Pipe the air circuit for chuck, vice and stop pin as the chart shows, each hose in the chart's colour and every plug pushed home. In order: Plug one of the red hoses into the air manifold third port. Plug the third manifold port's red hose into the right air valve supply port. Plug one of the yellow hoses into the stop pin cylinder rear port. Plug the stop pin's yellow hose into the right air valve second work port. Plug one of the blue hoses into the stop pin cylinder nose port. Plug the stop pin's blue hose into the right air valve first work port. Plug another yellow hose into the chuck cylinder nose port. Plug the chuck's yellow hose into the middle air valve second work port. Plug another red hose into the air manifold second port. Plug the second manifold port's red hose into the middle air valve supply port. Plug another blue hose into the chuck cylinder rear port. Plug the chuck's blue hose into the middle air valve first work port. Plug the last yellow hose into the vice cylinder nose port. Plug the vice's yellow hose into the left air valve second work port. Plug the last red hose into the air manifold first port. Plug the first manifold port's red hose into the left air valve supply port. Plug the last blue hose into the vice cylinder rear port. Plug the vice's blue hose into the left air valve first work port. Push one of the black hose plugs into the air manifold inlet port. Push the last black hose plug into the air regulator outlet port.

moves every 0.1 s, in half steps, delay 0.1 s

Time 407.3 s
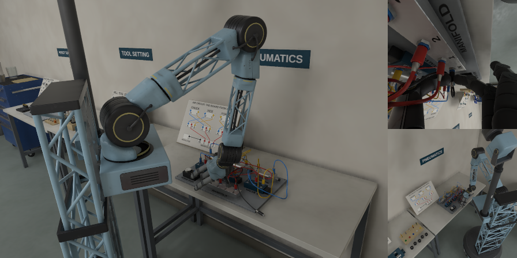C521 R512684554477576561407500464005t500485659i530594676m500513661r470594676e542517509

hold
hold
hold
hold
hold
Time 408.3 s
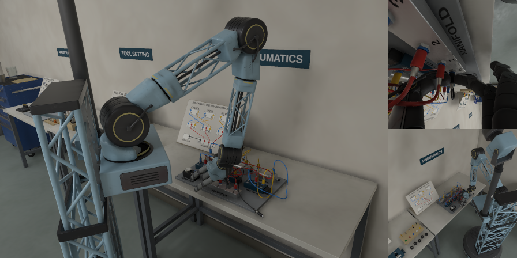C521 R512685554477576561407500464005t500485659i530594676m500513661r470594676e542518509

R500500500
hold
R500498500
Rt500515490m500477485
Rt500512492i500498501m500481488r500498501
Ri500499501r500499501
Rt500514491m500479486
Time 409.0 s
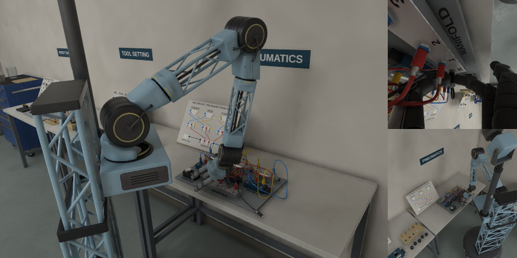C521 R512685554477576560407500464004t500485659i530593677m500513661r470594677e542517509

Rt500515490i500501500m500477485r500501500
R500500500t500517489m500474483
R500506500
R500508502t500515490i500503498m500477485r500503498
R502506502t500506495i500515492m500488492r500515492
R502504502t500497498i500522487m500502498r500520488
Rt500493499i500521486m500507499r500522487
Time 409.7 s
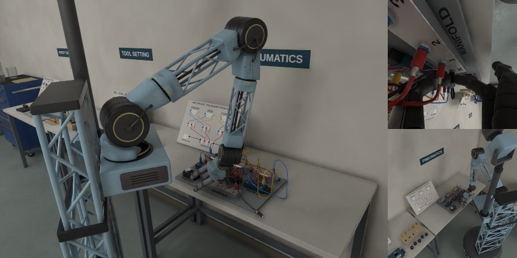C521 R512685554477576560407500464005t500485658i530606670m500513660r470606671e542518509

R502496498t500492500i500516489m500508500r500518487
R504480490i500511492m500507501r500512490
R508460482t500498500i500507494m500503500
R512444478m500500501
R524430482m500499500
